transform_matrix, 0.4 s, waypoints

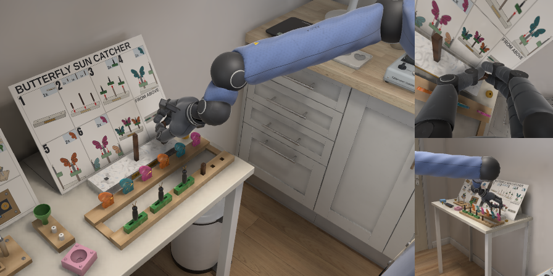R 884 60 103, 77 13 -63, 53 -68 51, 0, tips 0 -9 175, 15 4 175, -15 13 177. Base. Camera 10 489 844, 65 -43 -63, -52 -85 6
matrix: 0.357 0.533 0.767 0.884 0.723 -0.678 0.134 0.060 0.592 0.506 -0.627 0.103; gripper: 0.000; thumb: 0.000 -0.009 0.175; index: 0.015 0.004 0.175; middle: -0.015 0.013 0.177
base: 0.000 0.000 0.000

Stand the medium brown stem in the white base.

matrix: 0.362 0.538 0.761 0.885 0.720 -0.680 0.137 0.059 0.591 0.499 -0.634 0.094; thumb: 0.000 -0.003 0.172; index: 0.015 0.002 0.174; middle: -0.015 0.004 0.174
